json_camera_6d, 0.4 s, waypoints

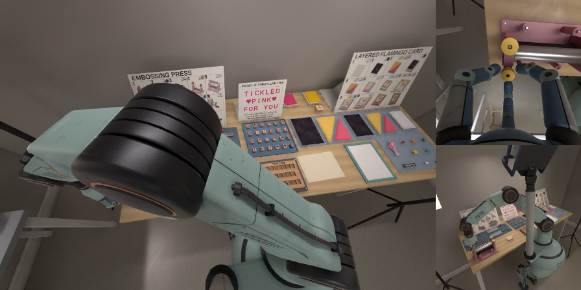R -350 165 545, 1 48 88, 95 28 -16, 31, tips 0 -24 146, 20 11 146, -21 12 146. Base. Camera 694, 0 -48 -88
{"arm": {"position": [-0.350, 0.165, 0.545], "rotation": [0.325, -0.830, 0.453, 0.946, 0.281, -0.162], "gripper": 0.031, "thumb": [0.000, -0.024, 0.146], "index": [0.020, 0.011, 0.146], "middle": [-0.021, 0.012, 0.146]}, "base": [0.000, 0.000, 0.000]}

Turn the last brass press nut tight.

{"arm": {"position": [-0.350, 0.166, 0.546], "rotation": [0.326, -0.830, 0.452, 0.945, 0.283, -0.164], "gripper": 0.022, "thumb": [0.000, -0.018, 0.144], "index": [0.013, 0.008, 0.143], "middle": [-0.013, 0.008, 0.143]}, "base": [0.000, 0.000, 0.000]}
